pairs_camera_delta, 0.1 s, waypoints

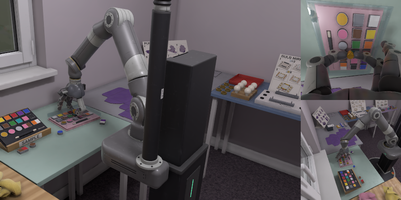R -412 66 1622, -13 90 42, -75 -37 55, 15, tips 0 -22 158, 30 95 176, 0 16 160, -30 99 175. Base. Camera 756, 7 -92 -39

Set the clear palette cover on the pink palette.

position x=-1 y=+5 z=+1 grip=-14 thumb thumb_x=+0 thumb_y=+4 thumb_z=-2 index index_x=+0 index_y=+0 index_z=+0 middle middle_x=+0 middle_y=-5 middle_z=-4 ring ring_x=+0 ring_y=+0 ring_z=+0 | base forward=+0 left=+0 turn_left=+0.0
